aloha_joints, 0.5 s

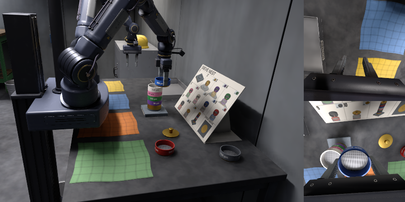R joints -33 46 -2 90 -19 56 43, 454 23 211, 0 0 -100, 1 -100 0, 79. L joints 24 11 -3 115 -23 47 -101, 346 382 212, 0 -1 -100, -100 -1 0, 44. Torso joints 573. Base. Camera 133 -1077 552, 22 90 -37, 97 -22 5
[0.413, 0.190, -0.045, 2.010, -0.409, 0.829, -1.758, 0.40, -0.574, 0.806, -0.034, 1.572, -0.333, 0.972, 0.758, 0.72, 0.573, 0.000, 0.000, 0.000]

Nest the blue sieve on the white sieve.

[0.412, 0.190, -0.045, 2.010, -0.409, 0.829, -1.757, 0.40, -0.695, 0.945, -0.016, 1.448, -0.308, 0.991, 0.876, 0.50, 0.573, 0.000, 0.000, 0.000]
